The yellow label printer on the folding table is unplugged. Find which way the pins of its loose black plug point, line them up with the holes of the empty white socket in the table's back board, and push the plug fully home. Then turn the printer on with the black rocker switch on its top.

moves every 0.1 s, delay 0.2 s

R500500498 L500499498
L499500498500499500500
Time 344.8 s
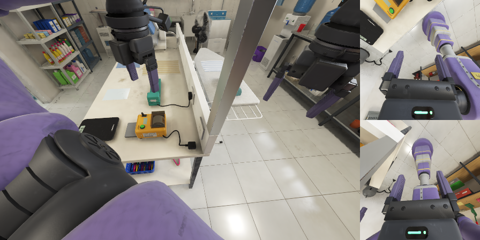C549 R555544297500600500577500436068e569507243 L477543315500600500577500436068e429505289

L496505501500496500500
R500499497 L492513504501490500500
L488521507501484500500e492521507
L488530508501480500500e491529510
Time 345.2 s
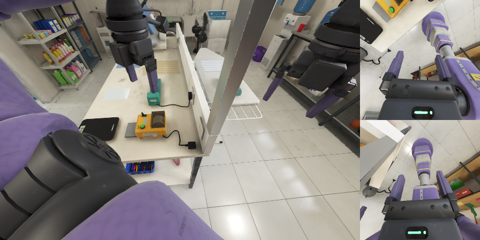C549 R555544297500600500577500436068e568507243 L476546317500600500581500442068e427507289

L491538508501477501500e493534512
L498544507501477501500e498537515
L507547504503478501500e503542518
L518545500505480501500e509544522
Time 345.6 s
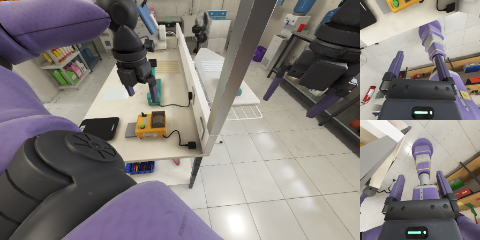C549 R555544297500600500577500436068e569507243 L473563321499600501596501472068e424522293

L528541497507484500500e518542523
L535535495508488499500e523537523
L538526493510491497500e526529520
L538518492511494496500e528521518
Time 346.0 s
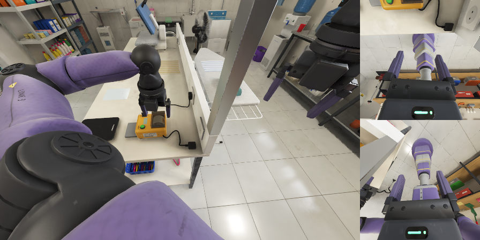C549 R555544296500600500577500436068e569507242 L486583321498599511600502498068e431540302

L534512491510496496500e526516515
L527506492509498495500e523508511
L519503494506499496500e515505507
L510501496503499498500e509502505
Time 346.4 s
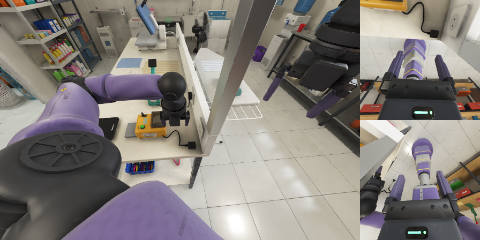C549 R554544296500600500577500436068e568507242 L498588319502597524600497504068e441546309

Le504501502
hold
hold
L500499498
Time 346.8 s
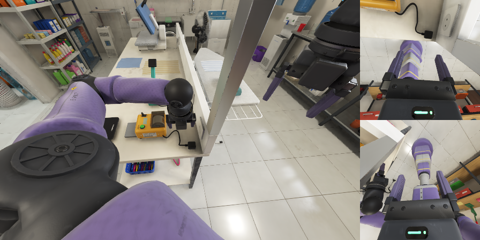C549 R554544297500600500577500436068e568507242 L500588318504596527600495505068e443547310

hold
hold
L500498497
L500498496
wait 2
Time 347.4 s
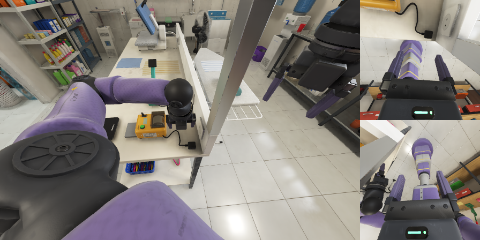C549 R554544297500600500577500436068e568507242 L500588318504596527600495504068e443547310

L507507499500500500490
L514517500
L518527500
L518535499
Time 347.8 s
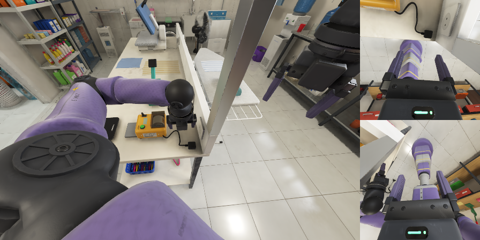C549 R554544297500600500577500436068e569507243 L503591318504596527600495505064e447549311

L515539499
L512541499501501499500
L509542499
L507541498
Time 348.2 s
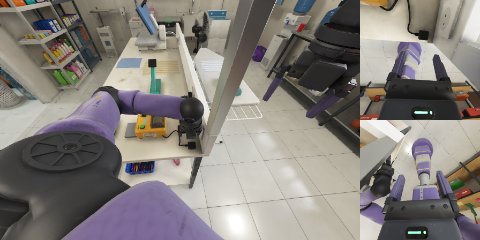C549 R554544297500600500577500436068e568507242 L510609319504596527600495504058e453558310

L505534498
L503525498
L501513498
hold
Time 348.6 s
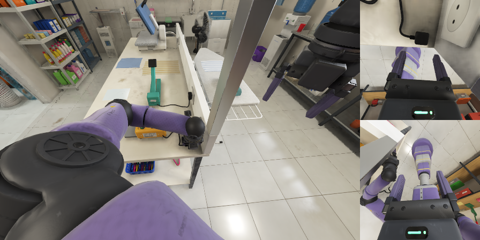C549 R554544297500600500577500436068e568507242 L513625319504596527600495504058e456565308

hold
hold
L501512502e506502501
L502524505
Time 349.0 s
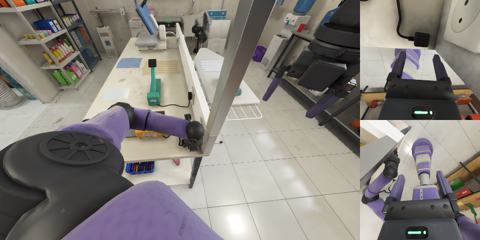C549 R554544297500600500577500436068e568507242 L513626319504596527600494504058e456566307

L502525505499500499500
L501521504
L500515502
L500509500
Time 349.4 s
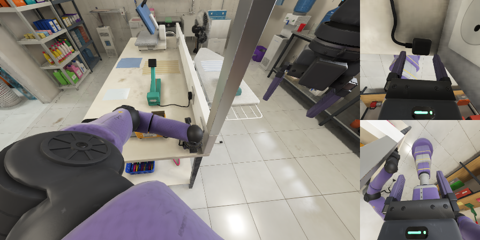C549 R554544297500600500577500436068e568507242 L513637322505596526600494504058e459569306

hold
hold
L500499499501500500460
L500499499501500500460
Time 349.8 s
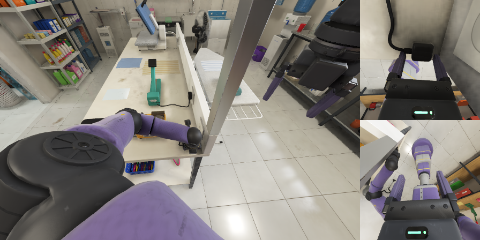C549 R554544297500600500577500436068e568507242 L513639322505596526600494504058e460570306

L500499498500500500460
L500499498500500500460
hold
R500500498
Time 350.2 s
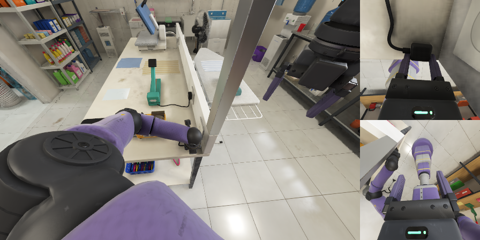C549 R554544297500600500577500436068e568507243 L513639322505596526600494504039e460570306

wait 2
L498494499
L496489499500500499500
L496485500500499494500
L496484501501499489500
L496488502501500485500
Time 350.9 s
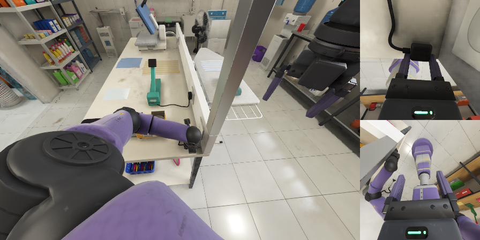C549 R554544297500600500577500436068e568507242 L512635322509596526599490504039e456568306

L498491503501500483500
L499493504501499482500
L499493504502499482500
L499493504502500482500
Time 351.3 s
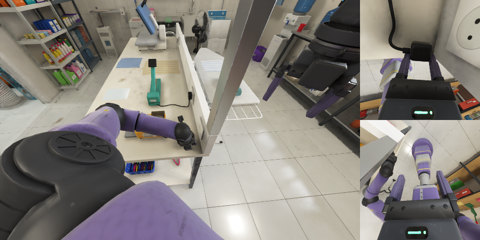C549 R554544297500600500577500436068e568507242 L511630324532591528594465505039e446564305

L499493504501500482500
L499494504501499482500
L499494503502499482500
L499494503502500482500
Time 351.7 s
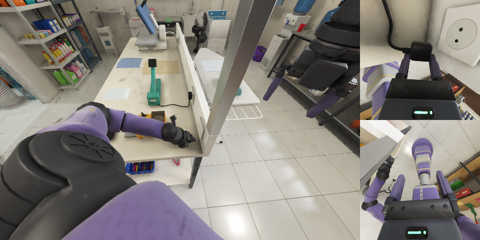C549 R554544297500600500577500436068e568507242 L511628327553580530583444505039e438561302

L500494503501500482500
L501494503501500481500
L500493503502500481500
L499493503502499482500
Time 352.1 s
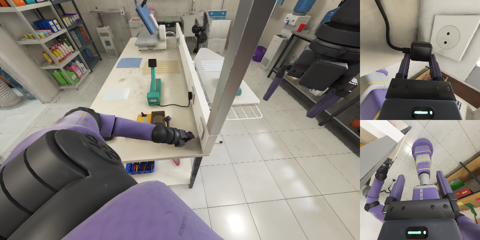C549 R554544297500600500577500436068e568507242 L511625329575559531561421504039e434565296

L500494503501499482500
L500494504501499482500
L501494504502499482500
L501494504502499482500
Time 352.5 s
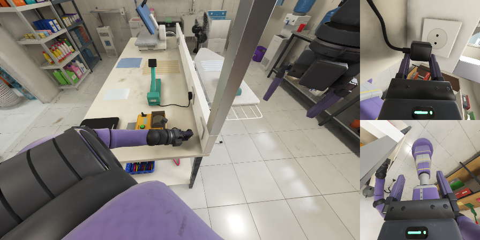C549 R555544297500600500577500436068e569507243 L511623331588536532537407503039e434574287

L501494504501499482500e517519490
L502493503501500482500
L503494502501500483500
L506495502501499489500
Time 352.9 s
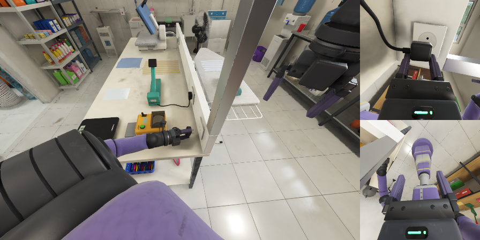C549 R555544297500600500577500436068e569507243 L511621334593513534514401501039e440582282

L509497500501500496500
L507498499501500499500
hold
hold
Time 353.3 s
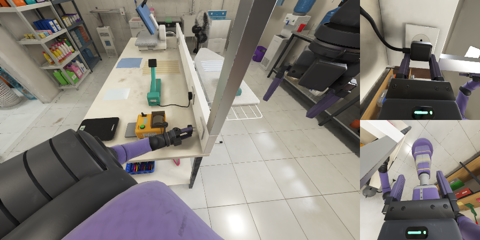C549 R555544297500600500577500436068e568507243 L514620335594500534500400500039e445585282

hold
L504498499501502498500
L508498499501503497500
L508497499
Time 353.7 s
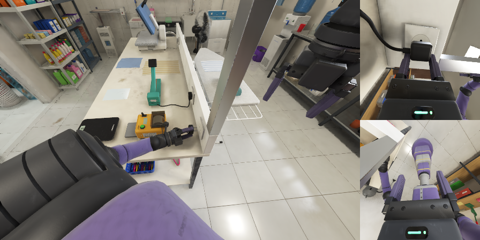C549 R555544297500600500577500436068e569507243 L515620335594498533498400499039e446585283

L506498498
L505498498501500500500
L505498499
L507498499
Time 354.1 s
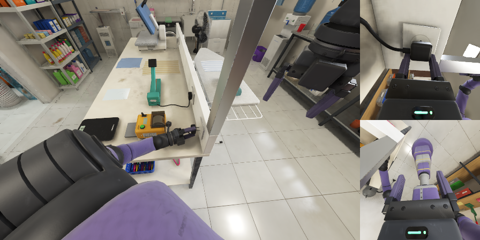C549 R554544297500600500577500436068e568507243 L518620335595497532498400499039e448585284

L508499499
L510499499500501500500
L512499499500502500500
L514499499500503500500
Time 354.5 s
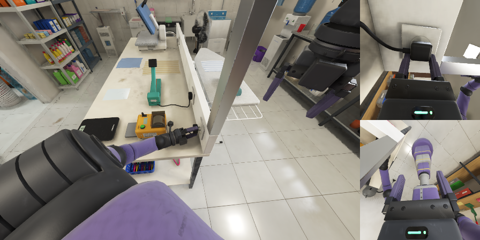C549 R555544297500600500577500436068e569507243 L521620336595497532498400499039e451586284

L513498499
L514498499500502500500
L516498500500503500500
L516498500
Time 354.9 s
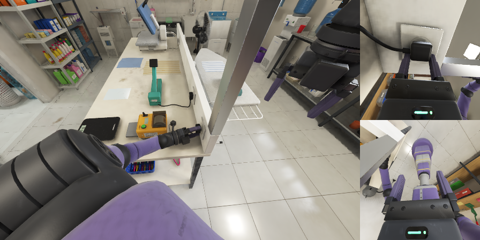C549 R556544297500600500577500436068e571507243 L524620336595497531498400499039e455586286

hold
hold
L511499499
L507499498500500499500
L502498498500499499500
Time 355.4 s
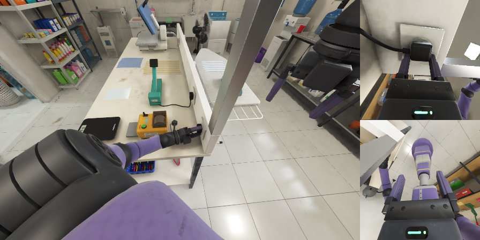C549 R557544297500600500577500436068e572507243 L525620336595498530498400499039e456586287

L498499497500498499500
L496499497
L496499497
L495499497
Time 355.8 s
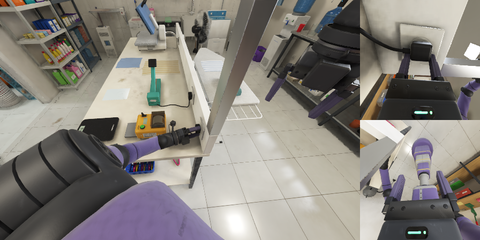C549 R555545297500600500577500436068e569507242 L522620336595497532498400498039e451586284

hold
L495499497500499500500
hold
hold
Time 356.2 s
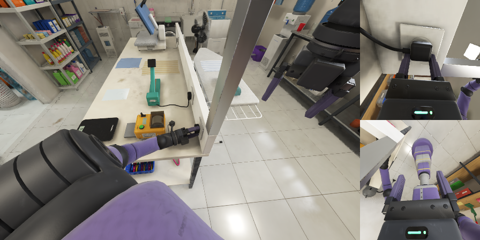C549 R553544297500600500577500436068e567507242 L521620335595498532498400499039e449586284

L497499497
L499499498500500500515
L501499498
hold
